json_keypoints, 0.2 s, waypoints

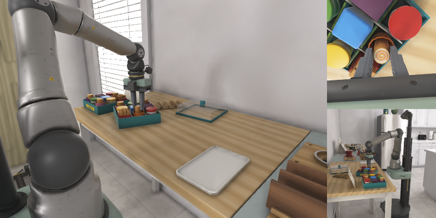R 428 275 81, 1 -1 -100, 35 -94 1, 28. Base. Camera -39 -409 339, 63 71 -31, 74 -67 -1
{"arm": {"points": [427.4, 276.2, 200.5, 419.9, 297.7, 80.3, 436.4, 253.1, 80.7]}, "base": [0.0, 0.0, 0.000]}

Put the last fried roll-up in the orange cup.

{"arm": {"points": [426.5, 275.7, 193.5, 419.3, 296.7, 73.3, 435.6, 252.8, 73.8]}, "base": [0.1, 0.1, 0.000]}
